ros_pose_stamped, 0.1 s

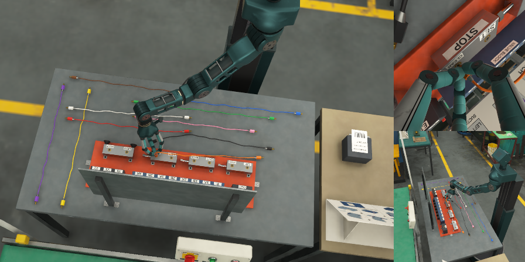R 465 -381 64, 60 37 -71, 61 36 71, 2, tips 0 1 149, 11 6 152, -12 7 152. Base. Camera 1121 -225 1927, -39 1 -92, -12 99 6
pose: {position: {x: 0.4655, y: -0.3811, z: 0.0638}, orientation: {x: 0.458, y: 0.803, z: 0.335, w: 0.185}}
gripper: {position: 0.0016}
thumb: {thumb_x: 0.0000, thumb_y: 0.0008, thumb_z: 0.1490}
index: {index_x: 0.0112, index_y: 0.0065, index_z: 0.1517}
middle: {middle_x: -0.0117, middle_y: 0.0068, middle_z: 0.1515}
base: {forward: 0.0000, left: 0.0000, turn_left: 0.000}

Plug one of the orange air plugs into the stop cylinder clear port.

pose: {position: {x: 0.4655, y: -0.3813, z: 0.0637}, orientation: {x: 0.458, y: 0.802, z: 0.335, w: 0.185}}
gripper: {position: 0.0112}
thumb: {thumb_x: 0.0000, thumb_y: 0.0098, thumb_z: 0.1420}
index: {index_x: -0.0098, index_y: -0.0055, index_z: 0.1367}
middle: {middle_x: 0.0093, middle_y: -0.0052, middle_z: 0.1365}
